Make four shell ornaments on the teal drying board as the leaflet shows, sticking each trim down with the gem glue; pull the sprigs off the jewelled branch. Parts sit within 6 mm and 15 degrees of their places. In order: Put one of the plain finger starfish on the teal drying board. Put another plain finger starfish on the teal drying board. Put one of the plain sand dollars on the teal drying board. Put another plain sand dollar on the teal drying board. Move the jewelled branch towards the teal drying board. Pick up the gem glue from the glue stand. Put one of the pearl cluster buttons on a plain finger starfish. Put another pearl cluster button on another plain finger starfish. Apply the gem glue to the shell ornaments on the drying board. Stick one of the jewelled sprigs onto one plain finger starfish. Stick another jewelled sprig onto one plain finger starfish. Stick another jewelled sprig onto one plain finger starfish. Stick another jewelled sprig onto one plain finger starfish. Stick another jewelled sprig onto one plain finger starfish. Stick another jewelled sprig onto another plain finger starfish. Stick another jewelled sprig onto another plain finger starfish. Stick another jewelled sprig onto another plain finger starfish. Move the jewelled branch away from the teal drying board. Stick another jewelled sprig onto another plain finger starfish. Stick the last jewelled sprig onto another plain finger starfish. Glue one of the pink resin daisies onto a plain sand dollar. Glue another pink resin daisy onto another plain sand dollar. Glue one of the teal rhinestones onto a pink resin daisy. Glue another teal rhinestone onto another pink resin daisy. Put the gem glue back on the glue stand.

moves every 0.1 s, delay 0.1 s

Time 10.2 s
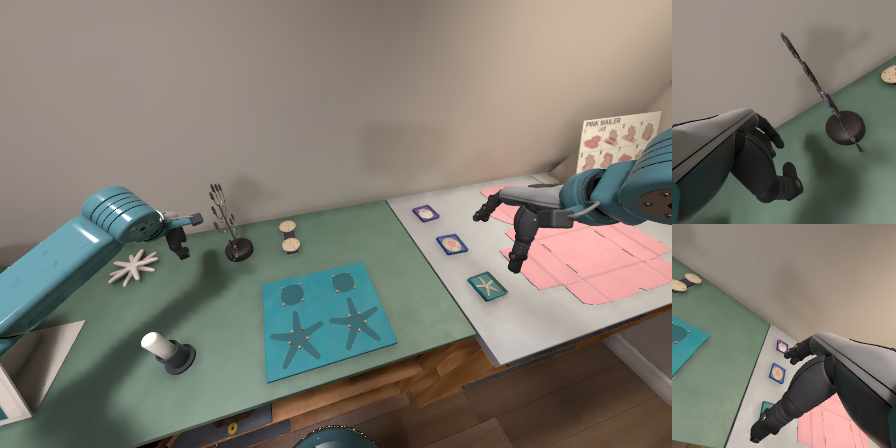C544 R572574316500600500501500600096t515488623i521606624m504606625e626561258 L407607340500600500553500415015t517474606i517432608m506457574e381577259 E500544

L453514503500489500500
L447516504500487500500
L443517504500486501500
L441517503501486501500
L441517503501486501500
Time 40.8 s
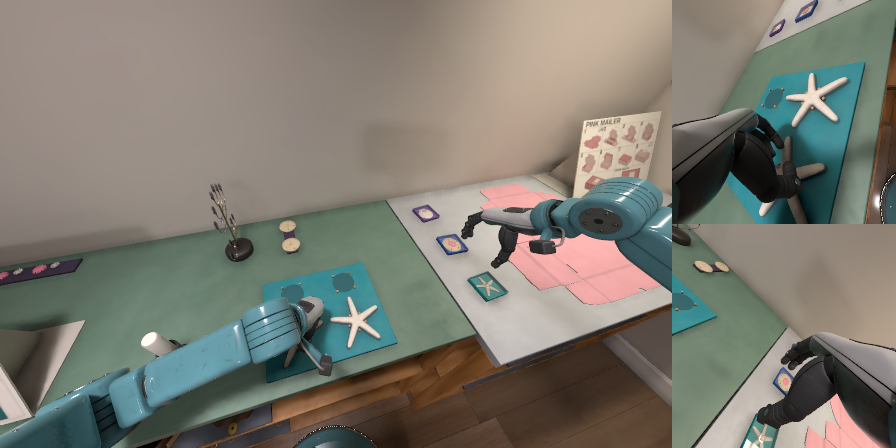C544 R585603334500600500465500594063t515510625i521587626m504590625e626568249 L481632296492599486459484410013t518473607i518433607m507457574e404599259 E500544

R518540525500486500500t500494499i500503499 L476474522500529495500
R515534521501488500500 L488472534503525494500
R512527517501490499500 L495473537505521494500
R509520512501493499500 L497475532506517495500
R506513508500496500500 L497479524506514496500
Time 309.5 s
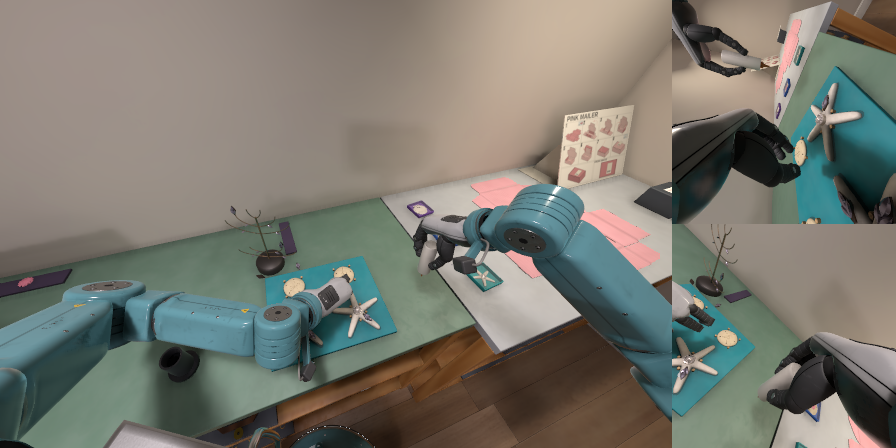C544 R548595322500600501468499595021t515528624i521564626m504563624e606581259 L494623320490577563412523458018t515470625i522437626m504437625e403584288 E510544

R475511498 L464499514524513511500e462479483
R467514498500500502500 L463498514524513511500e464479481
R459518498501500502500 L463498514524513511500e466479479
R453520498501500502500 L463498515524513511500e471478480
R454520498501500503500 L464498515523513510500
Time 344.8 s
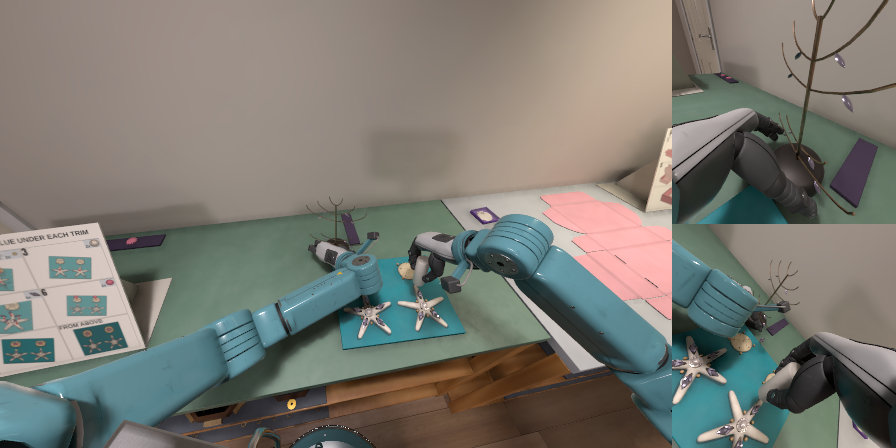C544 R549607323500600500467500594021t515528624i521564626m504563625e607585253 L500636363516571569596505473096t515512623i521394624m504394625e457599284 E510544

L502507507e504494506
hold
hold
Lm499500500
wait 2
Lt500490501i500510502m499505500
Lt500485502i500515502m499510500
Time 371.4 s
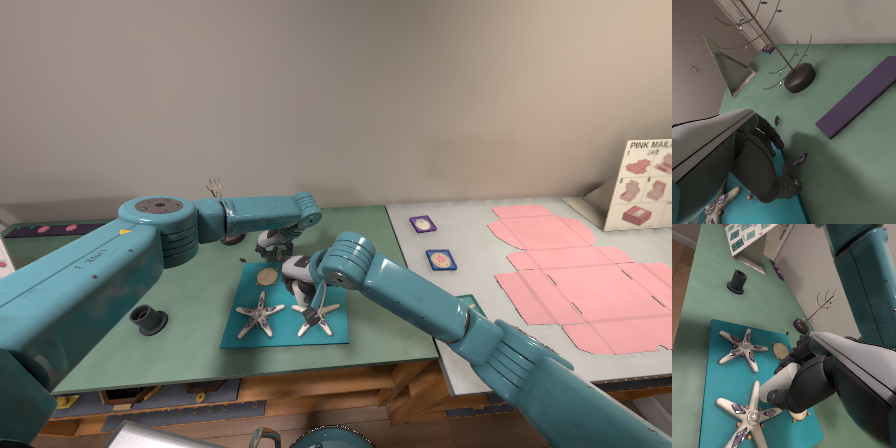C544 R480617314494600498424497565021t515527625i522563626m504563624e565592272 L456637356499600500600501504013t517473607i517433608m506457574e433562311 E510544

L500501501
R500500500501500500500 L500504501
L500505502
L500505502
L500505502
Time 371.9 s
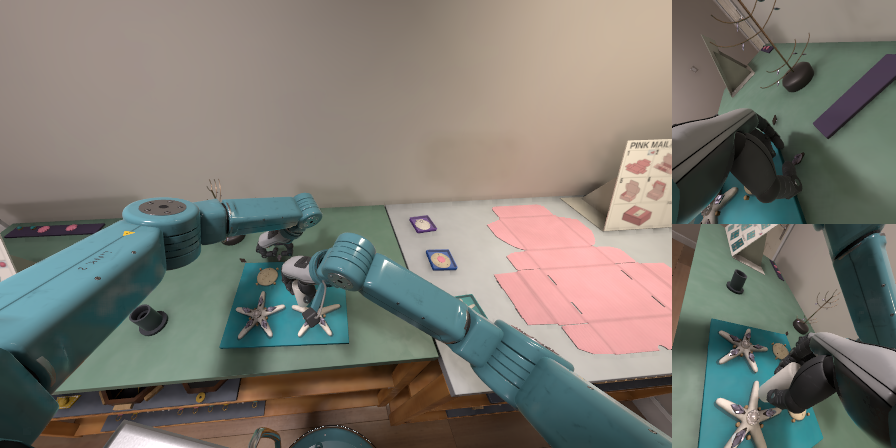C544 R480617314494600498424496565021t515528624i522564626m504563624e565592272 L456639357500600500600500504013t517473607i517433608m506457574e434563311 E510544

L500505502500501499500
L500505502
L500505502
L500505501
L500505501
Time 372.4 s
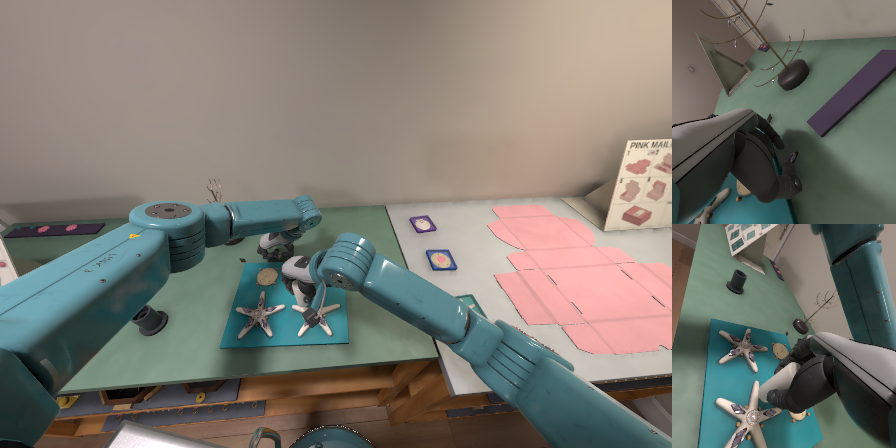C544 R480617314494600498424496565021t515528624i522564626m504563624e565592272 L456641358500600500600500503013t517473607i517433608m506457574e435565311 E510544

L500506501
L500506501
L500505500
L500505500
L500500500
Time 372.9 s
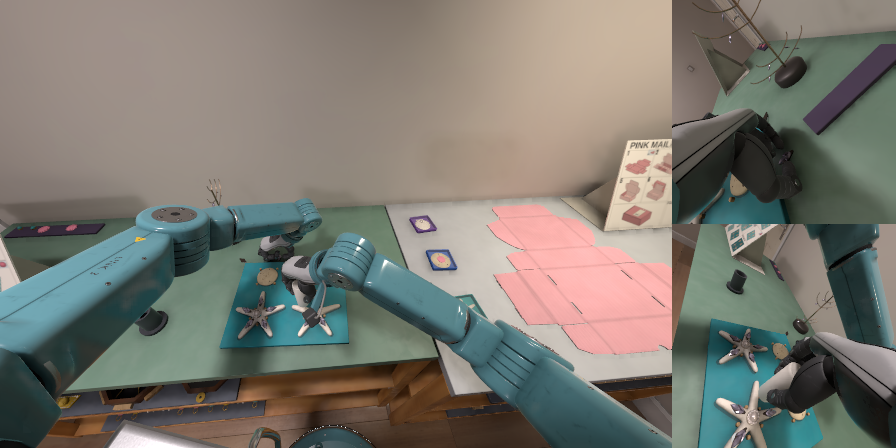C544 R480617314494600499424496565021t515528624i522564626m504563624e565592272 L456644358500600500600500504013t517473606i517433607m506457574e437566310 E510544

Li500500501
hold
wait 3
Lt500496500i500504500
Lt501495500i501505500
hold
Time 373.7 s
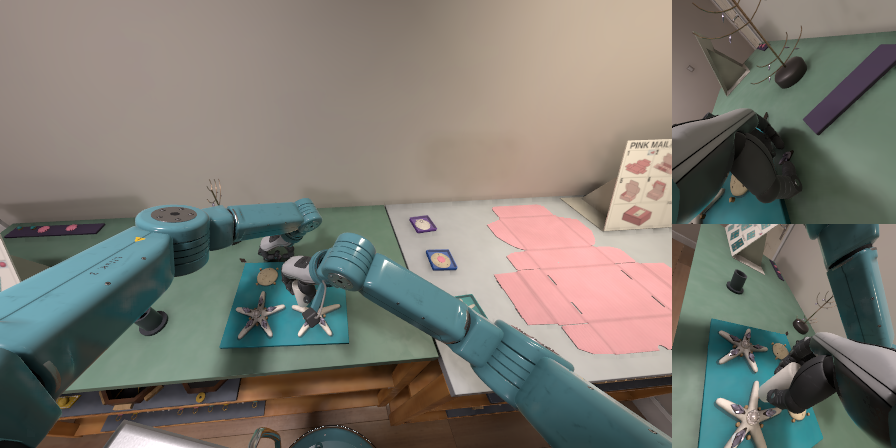C544 R480617314494600499424496565021t515528624i522564626m504563624e565592272 L456644358500600500600500503012t517472607i517434608m506457574e437566310 E510544

Li500505500
Lt500498500i500505500
Li500505500
Lt500498500i501505500
L500500500t500497500i501505500
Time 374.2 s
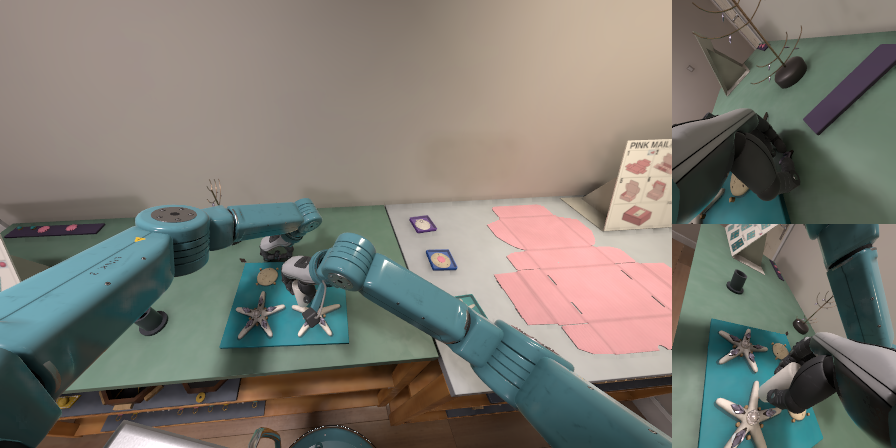C544 R480617314494600499424496565021t515528624i522564626m504563624e565592272 L456644358500600500600500503003t518467607i518442608m506457574e437566310 E510544

Lt500501499i500500499
L500501500t500499498i500501498m500500498
Lm500500497
L500501500t500497499i500502499m500500497
Lt500498500m500500497
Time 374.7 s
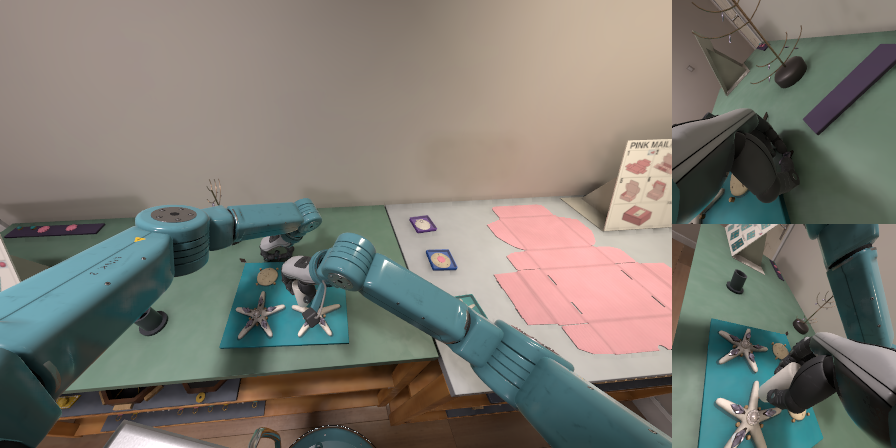C544 R480617314494600498424496565021t515528624i522564626m504563624e565592272 L456644358500600500600500503002t518467606i519443607m506456572e437566310 E510544

L500502500m500500497
hold
hold
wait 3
R500502501499500502500t502508498i499493498m501498500
R500504501498500503500
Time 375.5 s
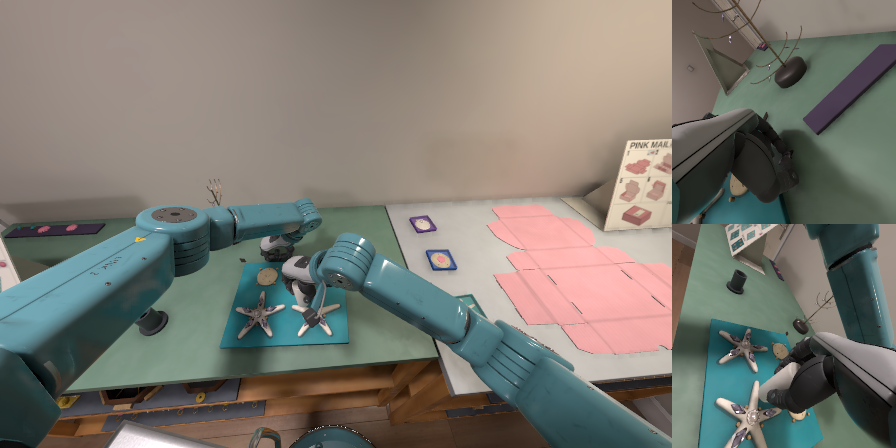C544 R480617314494600499424496565021t515528624i522564626m504563624e565592272 L456644359500600500600500503002t518466606i518442607m506456568e437566310 E510544

R500506501
R500505501500500501500
R500505500
R500505500
R500505500
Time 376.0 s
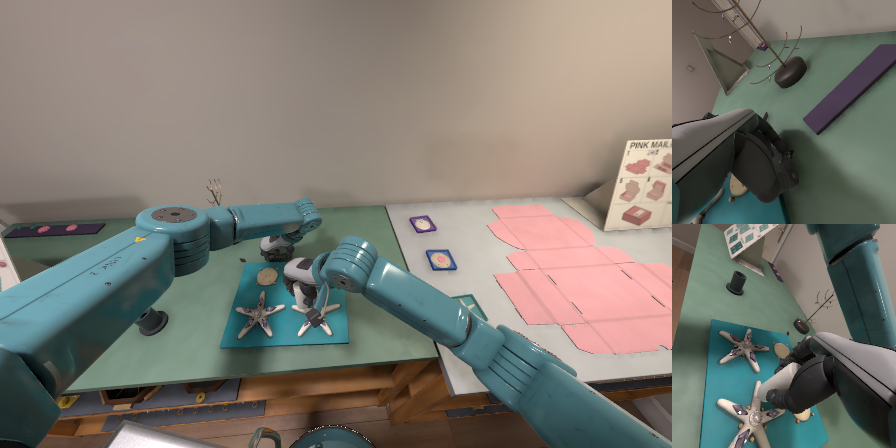C544 R480619315491600497424495565021t516527624i522564626m504562625e566593270 L456644359500600500600500503002t518466606i518442607m506456568e437566310 E510544

R500505501
R501506500
R500500500 L500500500
hold
hold
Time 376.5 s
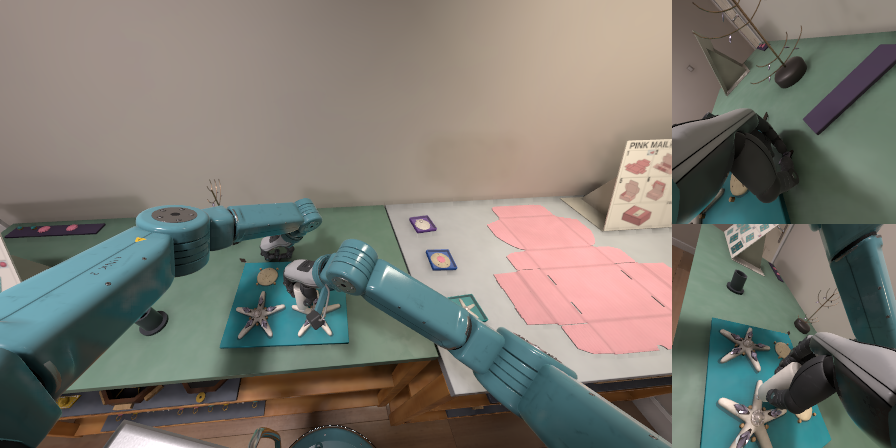C544 R480620315491600497424495565021t516527624i522563626m504562625e566594270 L456644358500600500600500503002t518466606i518442607m506456568e437566310 E510544

hold
hold
R500500500 Li500503499
R501498500 L500500500
R502490500 L500496500
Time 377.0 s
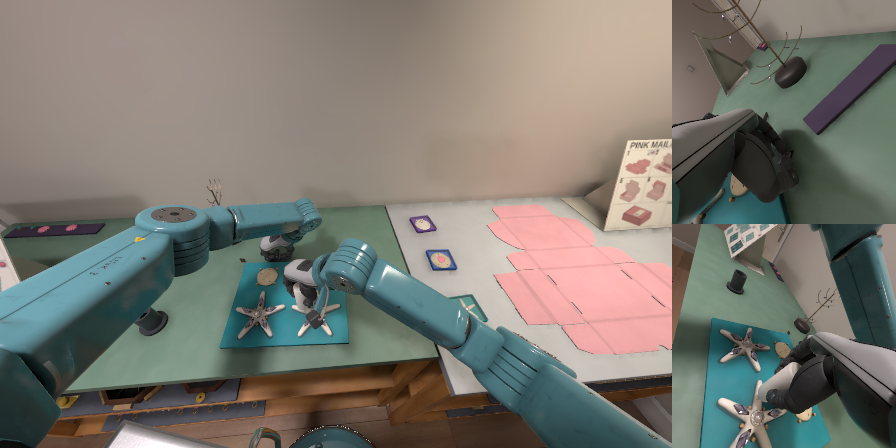C544 R480620315491600497424495565021t516527624i522563626m504562625e566594270 L456644358500600500600500503002t518466606i518442608m506457568e437566310 E510544

R506484499 L500492500
R518483496 L500489500
R533486494 L501486500500502500500
R546492493 L504482500500507500500
R552497491 L508478499500513500500
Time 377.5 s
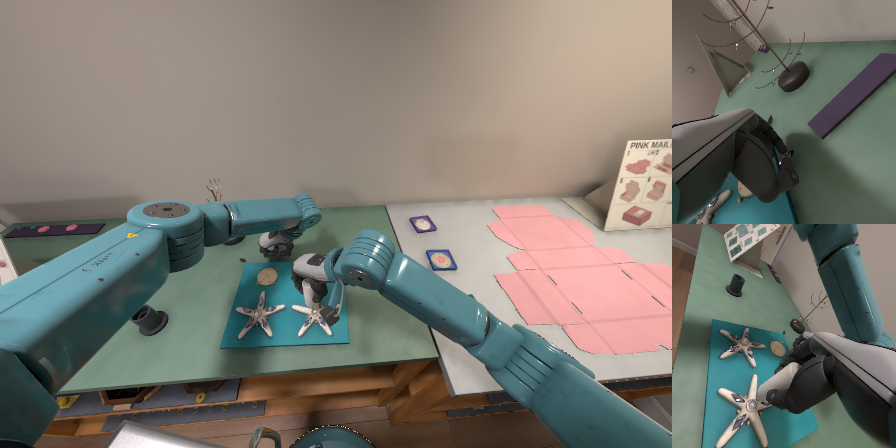C544 R490613313491600498425495565021t516527624i522563626m504562625e577592268 L456638358500600500600500501002t518466606i518443608m506457568e433563311 E510544

R554500490 L512474497500521500500
R555500490 L516473495500527500500
R555500490 L520473492500530500500e485479502
R554501490 L523475487500532500500e487479502
R550501491 L523481480500533501500e487483500
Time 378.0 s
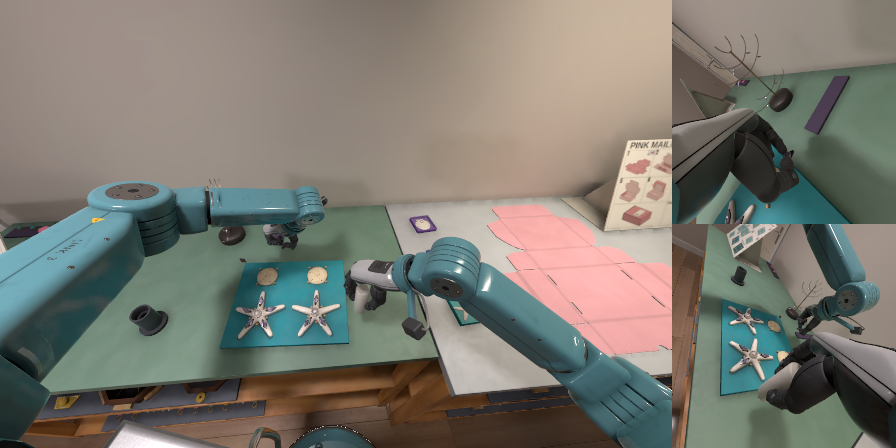C544 R517613308491600498425494565021t516527624i522563626m504562625e597591257 L463626356501600500593500462002t518466606i518443608m506457568e427555312 E510544

R545500492 L521488474499532500500e486488498
R538500493 L518495469499532500500e484492497
R531500495 L515502466500532500500e484496496
R524500496 L512506465500532500500e484498495
R517500497 L510509465499532500500e483501494
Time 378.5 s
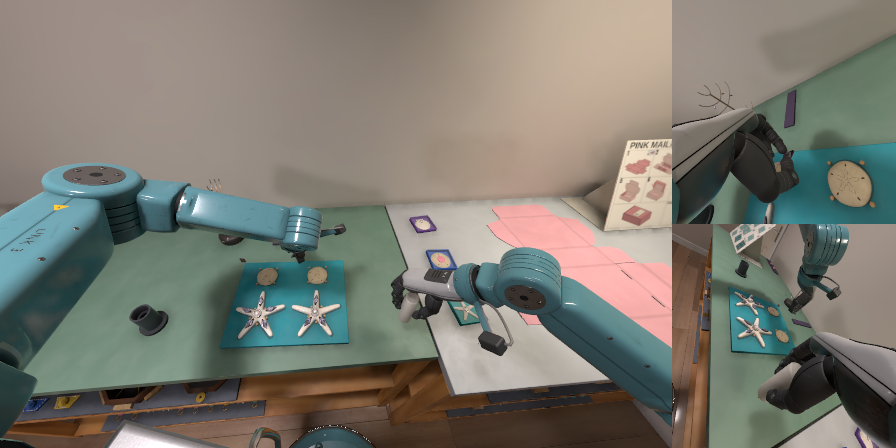C544 R539613303491600497424494565021t516527624i522563626m504562625e614584243 L474620342500600501554501416002t518466606i518443608m506457568e419549311 E510544

L508512465499532500500e483502494
R502500500 L507514465499532500500e484502494
L506515467500531499500e485502493
L505516470500529499500e487504493
L504516476499523500500e490505495
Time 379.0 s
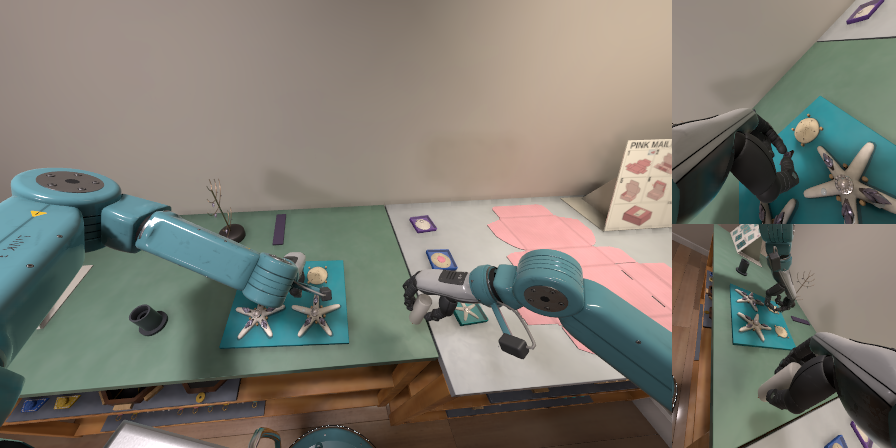C544 R544613302491600497424495565021t516527624i522563626m504562625e617582240 L478626323500600501497501400002t518466606i518443608m506457568e410550308 E510544

L503517483499516500500e495506497
L502516492500509500500
L500514497
Rt500508498i499494498 L499509499
L500504500
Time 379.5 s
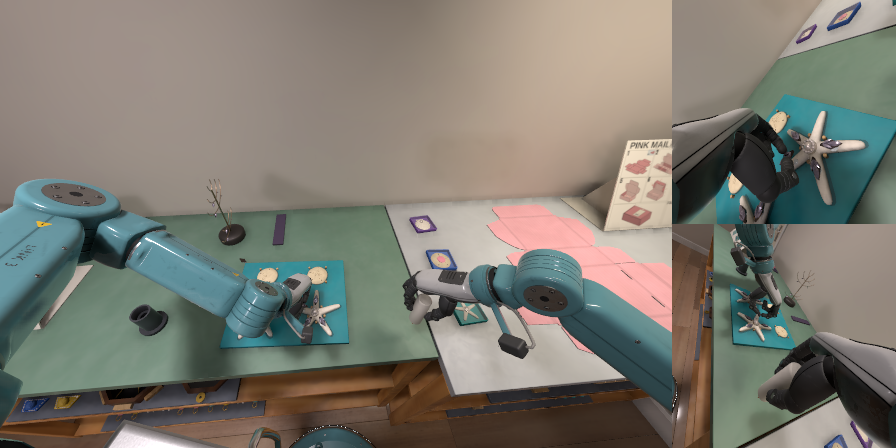C544 R544613302491600497424495565021t516527624i522563626m504562625e617582240 L479635315500600500470500405002t518466606i518443608m506457568e408554307 E510544

hold
hold
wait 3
L500501500
L500502500
L500504500
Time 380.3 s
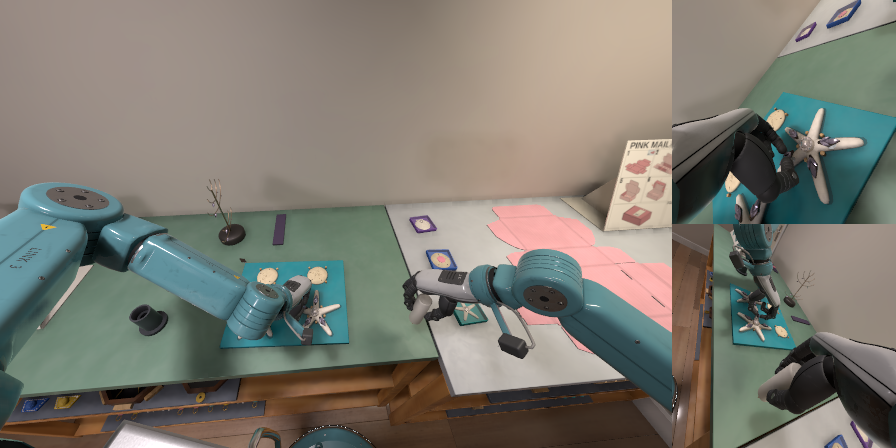C544 R544613302491600497424495565021t515527624i521564625m504562625e617582240 L479636315500600500471500404002t518466606i518443608m506457568e408554307 E510544

L500505500
L500505500
L500505500500500499500
L500505500
L500500500500500500500
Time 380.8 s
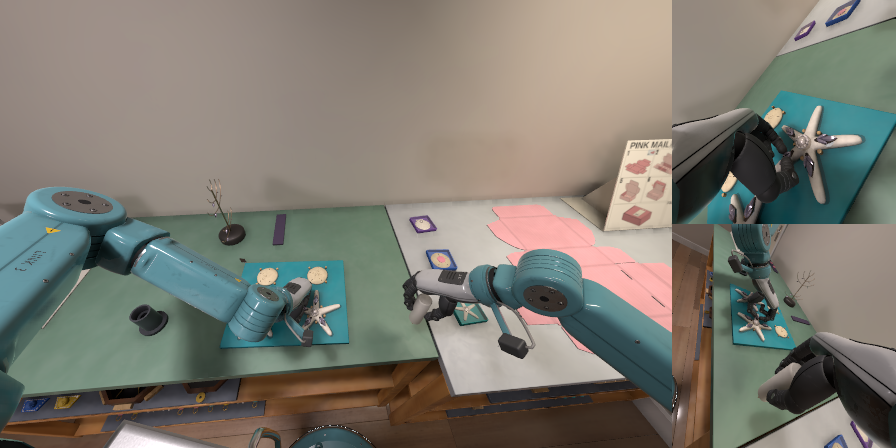C544 R544613302491600497424495565021t515527624i521564625m504562625e617582240 L479638315501600500471500404002t518466606i518443608m506457568e409556306 E510544

hold
hold
hold
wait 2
Lt500499500
L499500500t500499500i500501500
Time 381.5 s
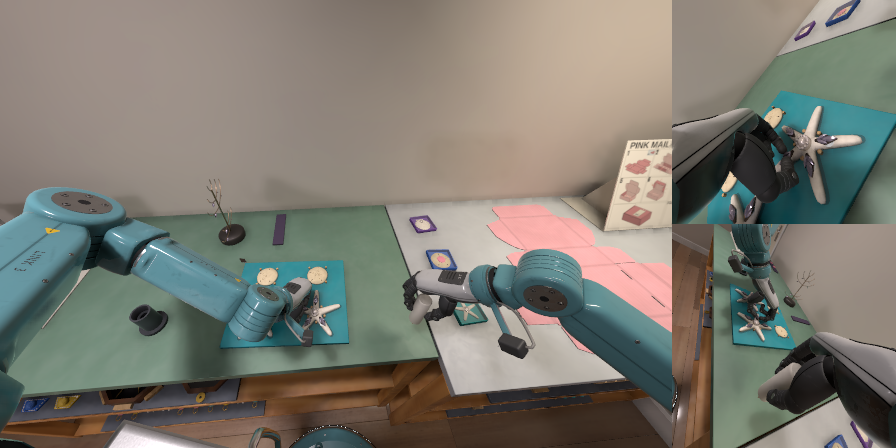C544 R544613302491600497424495565021t515527624i521564625m504562625e617582240 L479638315500600500471500404002t518466606i518443608m506457568e408556306 E510544

Lt500501500i500499500
Lt500502500i500498500
Lt500503501i500497500
Lt500506502i499493500m500500502
Lt500503500m500500504
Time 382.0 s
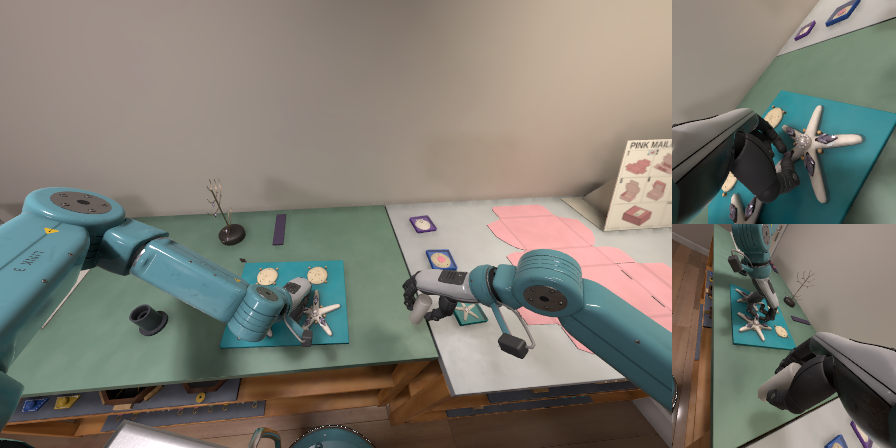C544 R544613302491600497424495565021t515527624i521564625m504562625e617582240 L479638315500600500471500404005t518469607i518440608m506457568e408556306 E510544

Lm500500505
hold
hold
Lm500500501
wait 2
L500492500
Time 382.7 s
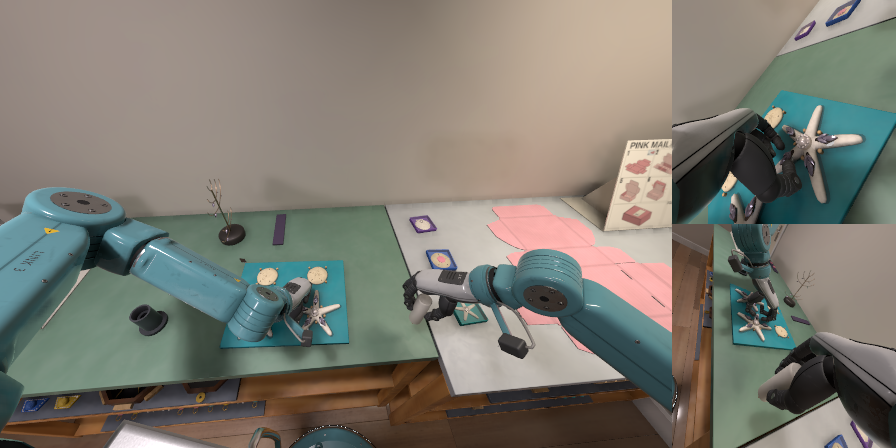C544 R544613302491600497424495565021t515527624i521564625m504562625e617582240 L479638315500600500471500404010t518471607i517435608m506457574e408556306 E510544

L501483500499501501500
L503477502498503505500
L506474502497506510500t500502500i500498500e514473511
L513467500494511515500e527464515
L519462496491515518500i500499500e535457515
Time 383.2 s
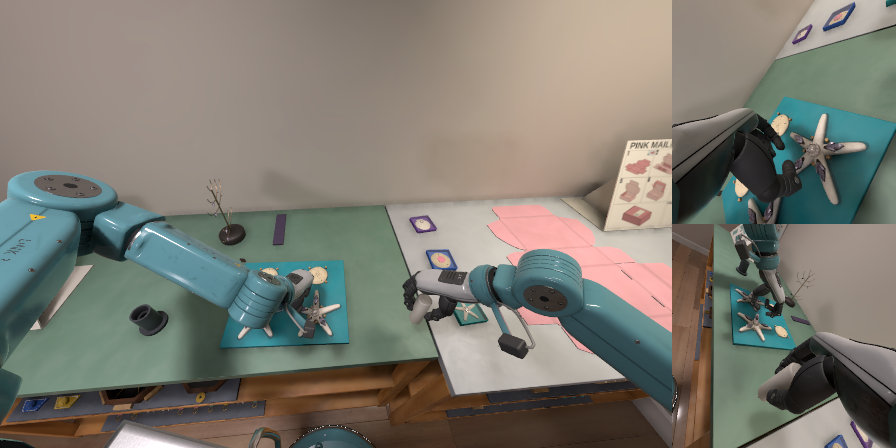C544 R544613302491600497424495565021t515527624i521564625m504562625e617582240 L481627315490599497464494407012t518472607i517434608m506457574e414544310 E510544

L522458492487519518500
L520456490484521515500
L513461491483523510500
L504468493482525506500
L492478497483526502500
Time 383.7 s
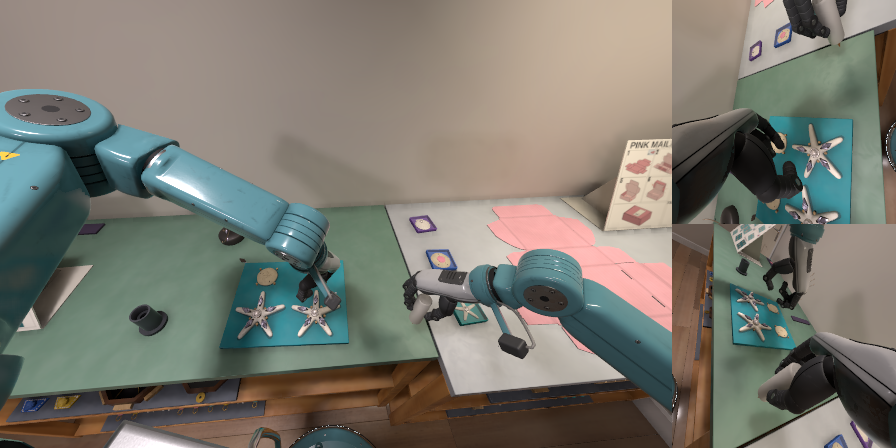C544 R544613302491600497424495565021t515527624i521564625m504562625e617582240 L488607311462591485441463428013t518473607i517433608m506457574e424527312 E510544

L483486501484526498500
L474493505485526494500
L469497508487527491500
L466500509489527489500
L466501510491526487500
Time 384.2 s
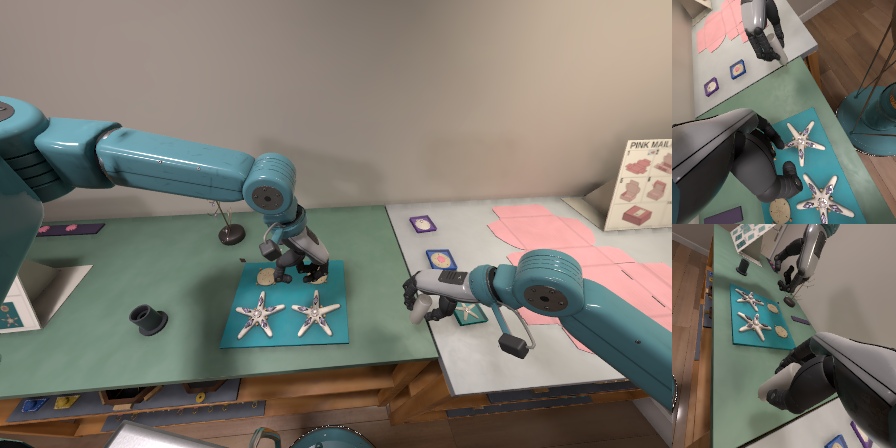C544 R544613302491600497424495565021t515527624i521564625m504562625e617582240 L478600312457588480415453477013t518473607i517434608m506457574e408529307 E510544

L468499509494525485500
L472497508496523484500e474511482
L481495506498518487500
L489494504499513490500
L495496502500507495500
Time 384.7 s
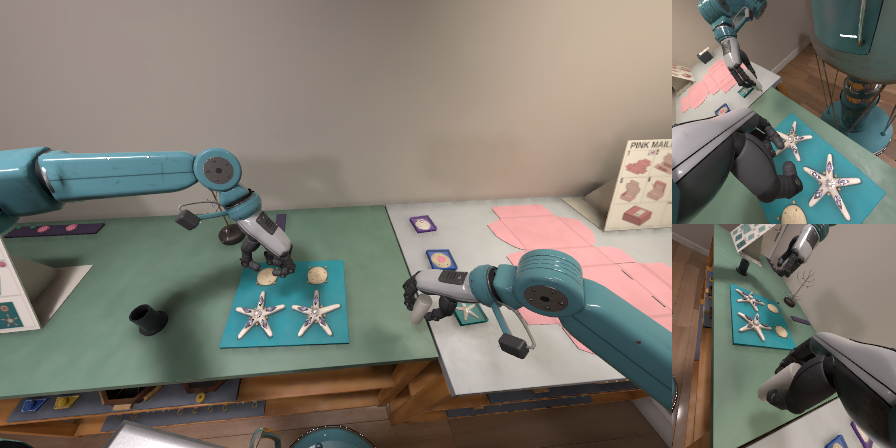C544 R544612302491600497424495565021t515527624i521564625m504562625e617582240 L463599316476596485405479522013t518473607i517433608m506457574e391537297 E510544

L498499500
hold
L500500500500500500500
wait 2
B500500499
B501501490
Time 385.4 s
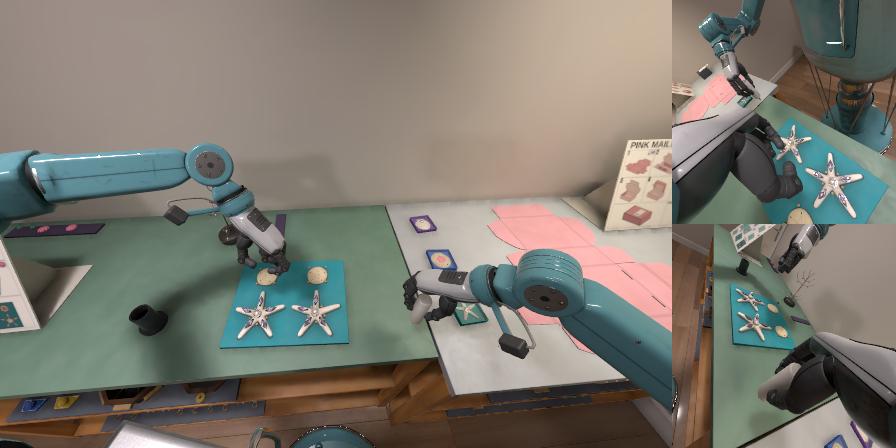C544 R544612302491600497424495565021t515527624i521564625m504562625e617582240 L462598317478597486405482526013t518473607i517434608m506457574e390537296 E510544

B504503473
B506505457
B508506446
B508507441
B507507444
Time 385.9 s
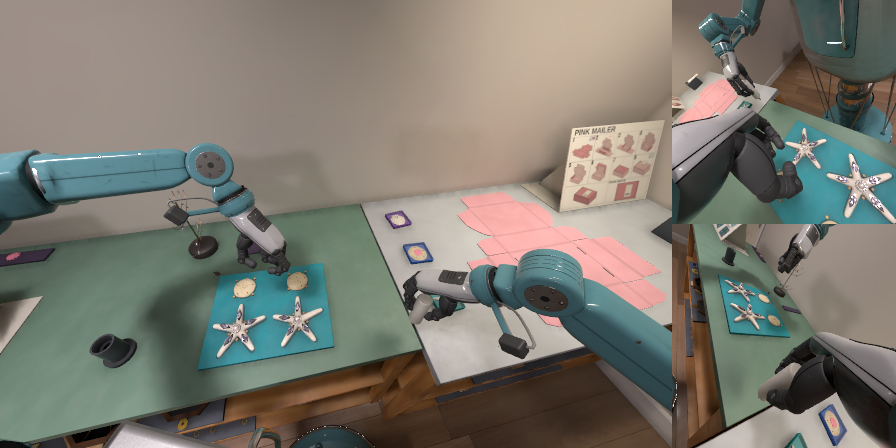C544 R544612302491600497424495565021t515527624i521564625m504562625e617582242 L462598317478597486405482526013t518473607i517434608m506457574e389537293 E510544

B506505455
B504503470
B502501488
hold
hold
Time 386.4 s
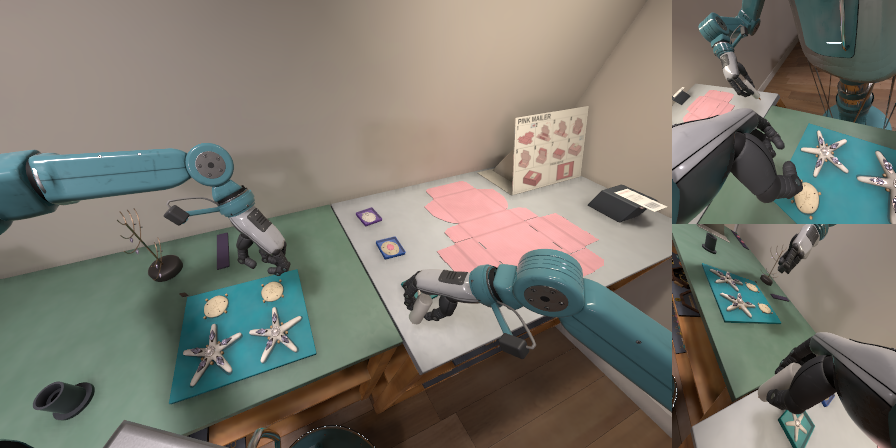C544 R544612302491600497424495565021t515527624i521564625m504562625e617582240 L462598317478597486405482526013t518473607i517434608m506457574e391537297 E510544

hold
hold
L492504501499504500500
L483509501498509500500
L472516498497516501500
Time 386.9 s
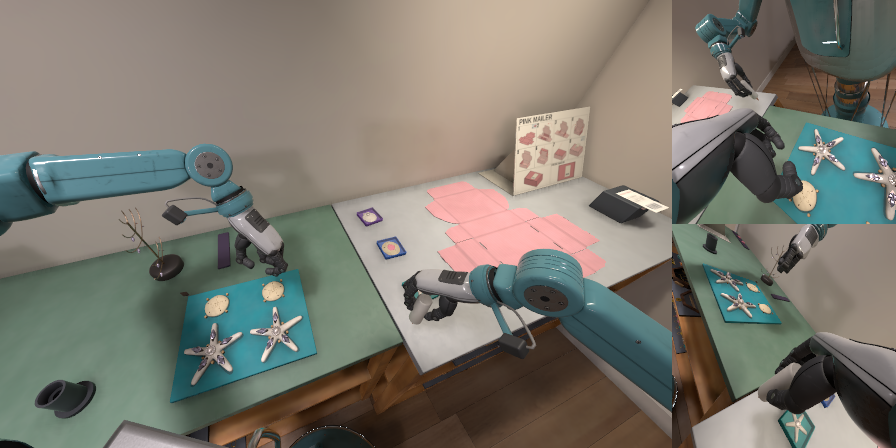C544 R544612302491600497424495565021t515527624i521564625m504562625e617582240 L460599317477596486406482530013t518473607i517433608m506457574e390537296 E510544

L464520494497522502500
L457524487496526502500
L452527479494529502500
L452527471494532502500e489507488
L454526467494532502500e488503487
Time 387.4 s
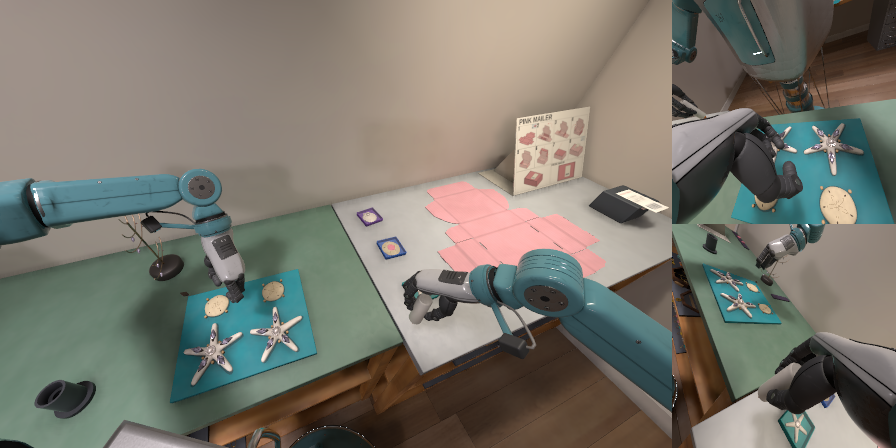C544 R544612302491600497424495565021t515527624i521564625m504562625e617582240 L438611310470595490430485569013t518473607i517434608m506457574e386543292 E510544

L452527473494532502500
L450527486494532503500
L454524511494532503500
L461521533495532502500
L470516545495530502500
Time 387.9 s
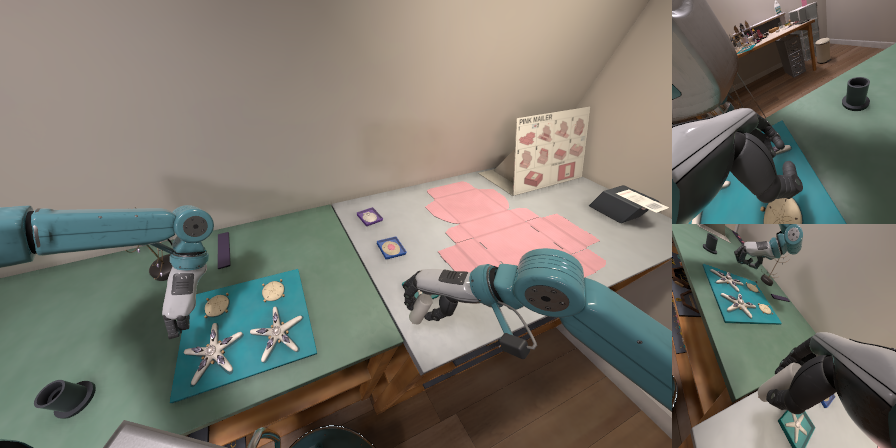C544 R544612302491600497424495565021t515527624i521564625m504562625e617582240 L411626309464593501487494599013t518473607i517434608m506457574e385547290 E510544

L477513545496527502500
L483513539497523502500e524504521
L487515529498518502500
L493515518500510502500
L498515508501504501500
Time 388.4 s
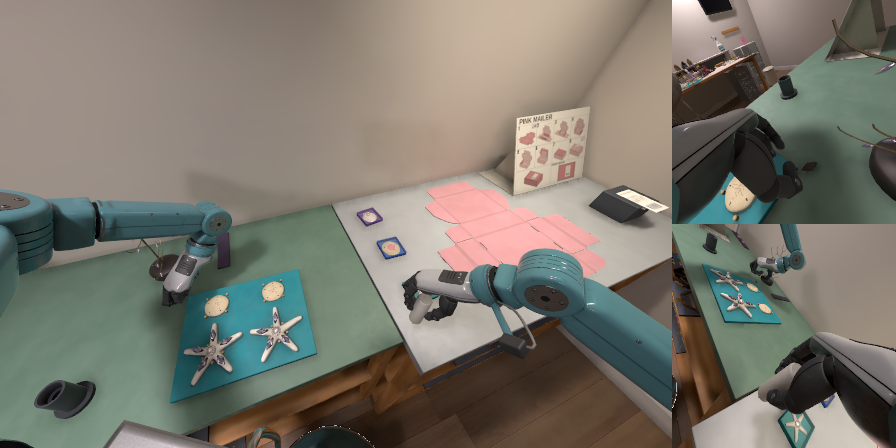C544 R544612302491600497424495565021t515527624i521564625m504562625e617582240 L402634326464593508523501597013t518473607i517434608m506457574e395551299 E510544

L500510503
L500505501
hold
hold
hold
hold
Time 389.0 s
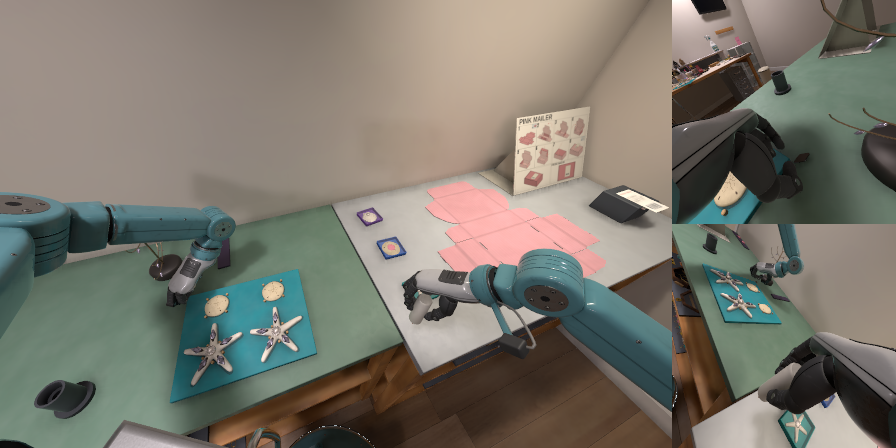C544 R544612302491600497424495565021t515527624i521564625m504562625e617582240 L402636327464593509524500597013t518473607i517433608m506457574e397552300 E510544

hold
L499500500
L497502500
L496503500
L495503500
L495503500
L495504500
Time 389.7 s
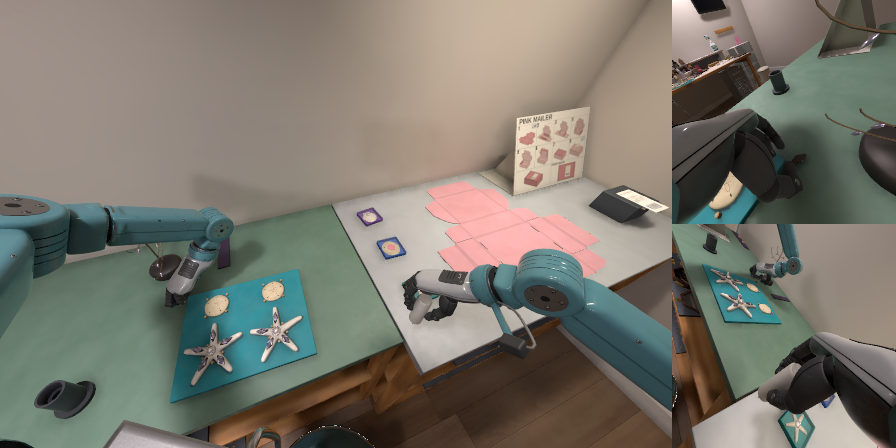C544 R544612302491600497424495565021t515527624i521564625m504562625e617582240 L400638327464593509524500597013t518473607i517434608m506457574e396553300 E510544

L496504500
L496503500
L496503500
L496504500
L496504501
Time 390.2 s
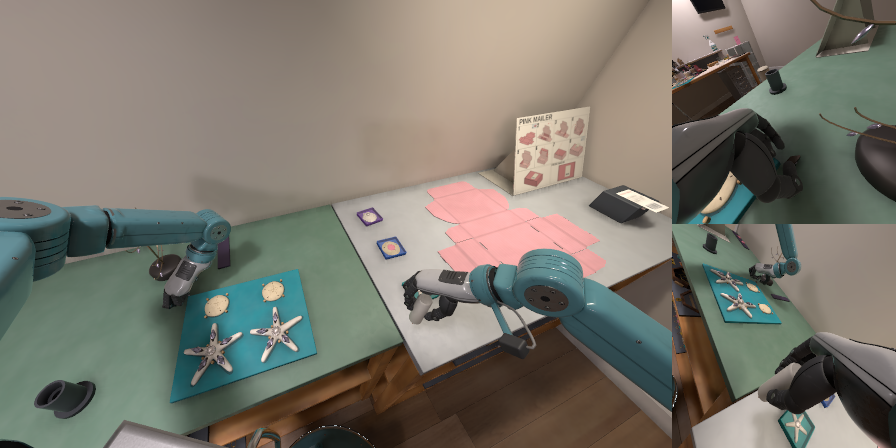C544 R544612302491600497424495565021t515527624i521564625m504562625e617582240 L397640327464593509524500597013t518473607i517434608m506457574e396554299 E510544

L496504501
L497504500
L498505500
L499506500
L500506500
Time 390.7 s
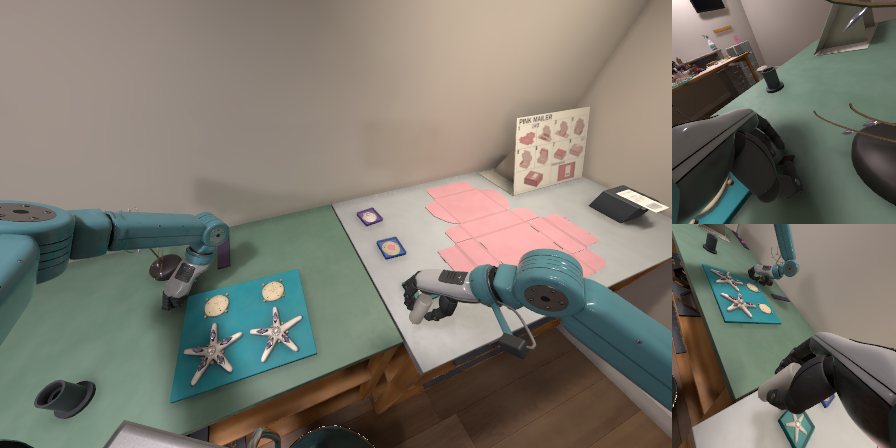C544 R544612302491600497424495565021t515527624i521564625m504562625e617582240 L396642327463593509524500597013t518473607i517433608m506457574e397555299 E510544

L501505500
L500505500
L500500500
Lt499500500
hold
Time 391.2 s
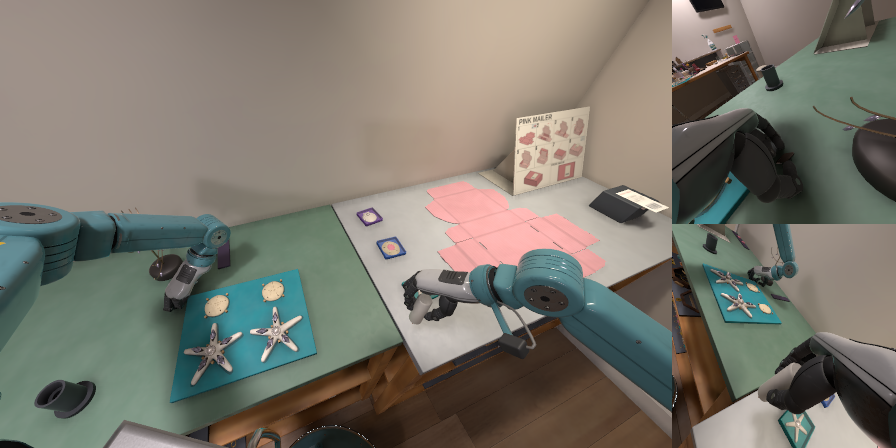C544 R544612302491600497424495565021t515527624i521564625m504562625e617582240 L396643327464593509524500597013t518473606i518434608m506457574e397556299 E510544

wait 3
Lt500497500i500503500
Lt500495500i500505500
L500501500
Li501505500
L500502500t500498500i500505500
